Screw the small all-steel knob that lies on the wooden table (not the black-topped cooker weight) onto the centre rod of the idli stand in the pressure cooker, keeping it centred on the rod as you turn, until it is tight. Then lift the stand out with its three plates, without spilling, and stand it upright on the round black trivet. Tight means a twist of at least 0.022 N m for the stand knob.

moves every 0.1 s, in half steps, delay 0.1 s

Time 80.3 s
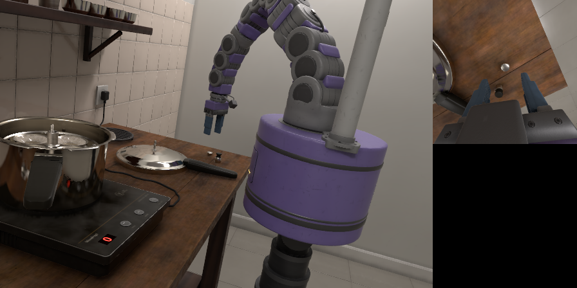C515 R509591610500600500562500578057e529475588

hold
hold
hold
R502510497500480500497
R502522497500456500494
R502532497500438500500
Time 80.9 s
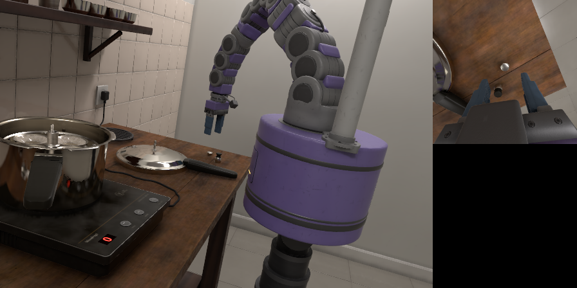C515 R510592609500600500558500582055e530476588

R504538498501428498497
R505542496501424498500
R505542494500426500500
R505536494500434500500
R504526495500448500500
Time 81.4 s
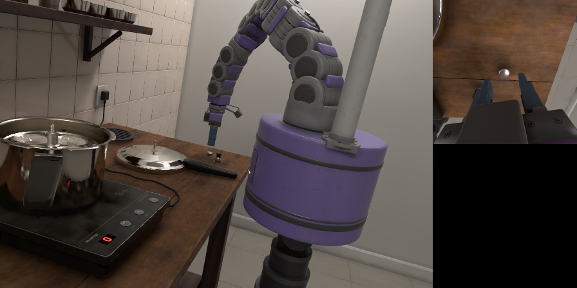C515 R510603609500600500496500600048e529486590

R502512497500470500500
R502502497502490501497
R502496497502500501497
hold
hold
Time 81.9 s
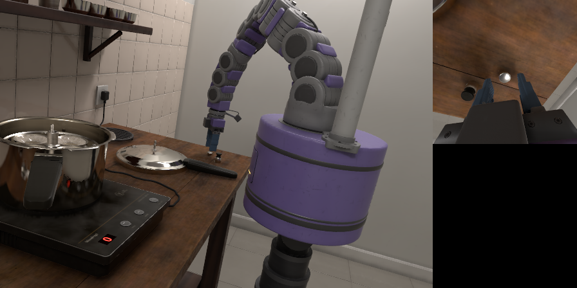C515 R511607609500600500471500596045e529490590

R502498497
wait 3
R501502498
R501510498
R502522497
R502528497
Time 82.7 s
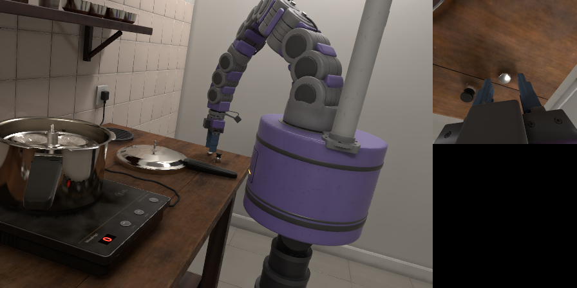C515 R511609609500600500472500596045e528491590

R500524497
R498514499
hold
hold
R501496498501500498460
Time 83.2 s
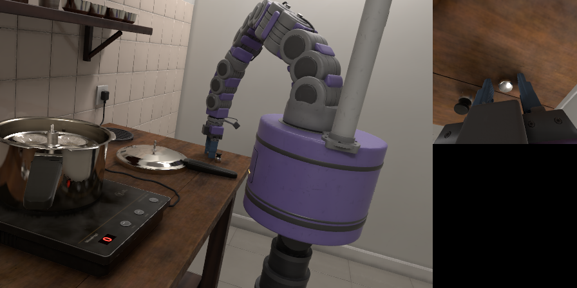C515 R510615609500600500472500596045e527496591

R501496498501500498460
R501496498500498500460
R503496500500500500466
hold
hold
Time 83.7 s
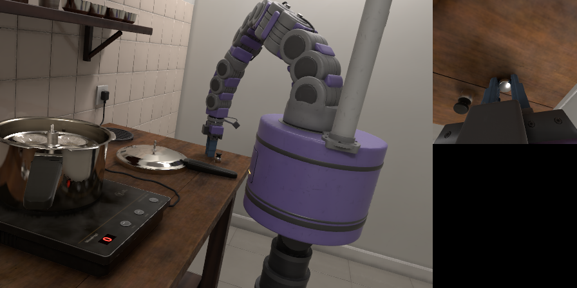C515 R511614609501600500472500596023e526496591

hold
hold
R501484496502496501500
R501466496502492501500
R500440493499486502500
R496420485497480500500
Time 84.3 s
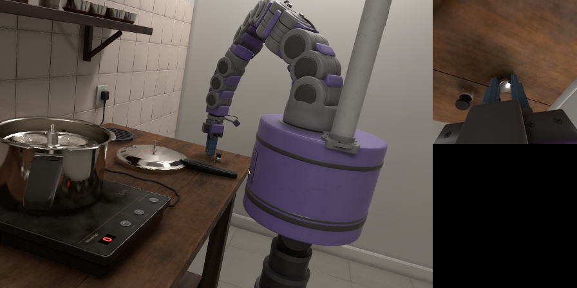C515 R510611609500600501469499595023e527493590

R484412461498474499500
R472416440498472499500
R463430421498472499500
R458442412498472499500
R454448407497470500500
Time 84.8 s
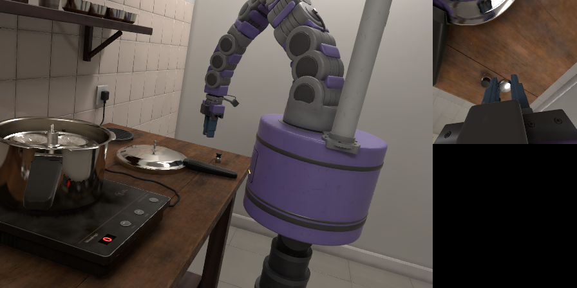C515 R505591598500600501448499585023e526473582

R452448406497470500500
R454450407497472500500
R453450404497472500500
R455450405497472500500
R454448407498470499500
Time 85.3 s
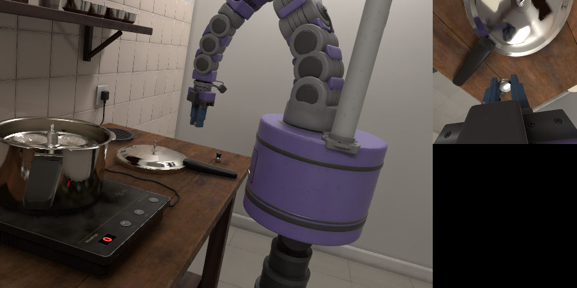C515 R492577574500600501427499569023e517460565

R455448405498470499500
R455450405497472500500
R455448405497472500500
R455448405498472499500
R456450404498470499500
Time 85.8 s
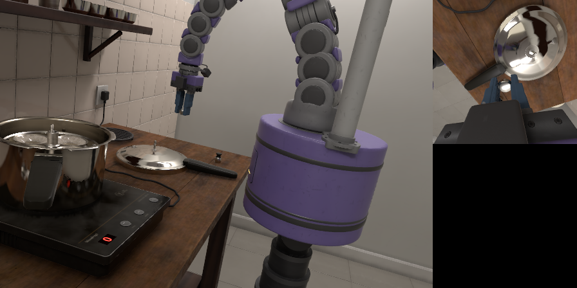C515 R479563551500600501412499547023e510449547

R453450404497470500500
R455452405497472500500
R455454405500472500500
R452460406500472500500
R453464404498472499500
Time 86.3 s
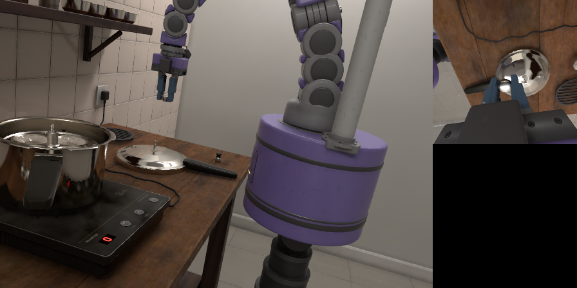C515 R466551526500600501402500521023e504441529

R455470403497472500500
R455474403499472502500
R453480404499472502500
R451486400499472502500
R450490402500472500500
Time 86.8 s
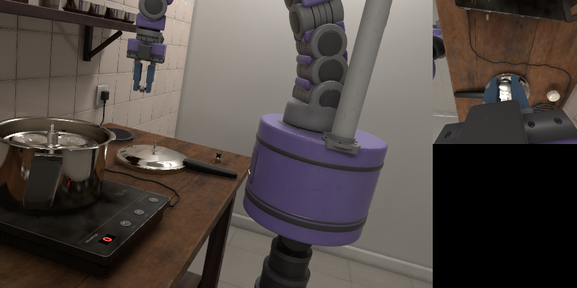C515 R453543500500600500400500495023e495439511

R453492401500472500500
R449496403500472503500
R452498403499472502500
R453496404499472502500
R453498404499472502500
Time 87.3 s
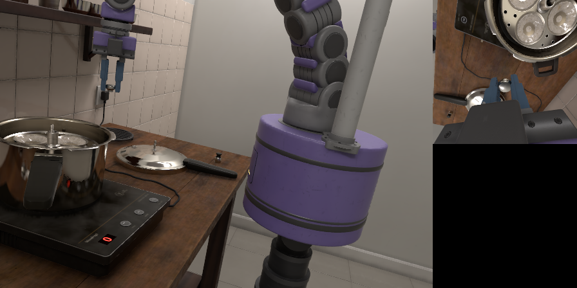C515 R439542473501600501405501468023e484444489

R453498404499472502500
R452498406499472502500
R453498411499474504500
R461500422500476503500
R473496446499482502500
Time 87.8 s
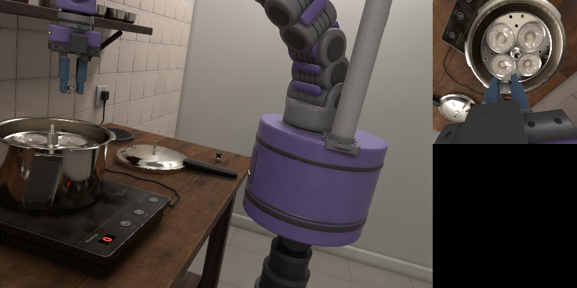C515 R425543447501600501416501445023e475453464

R486498468499490502500
R494494488499496502500
hold
hold
hold
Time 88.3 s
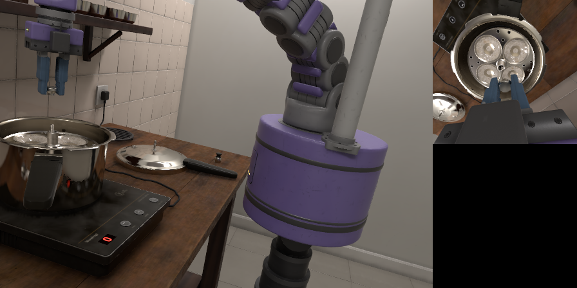C515 R420543438500600500422500437023e473457456

R503498502
R504498505
R502498507
R504498505
hold
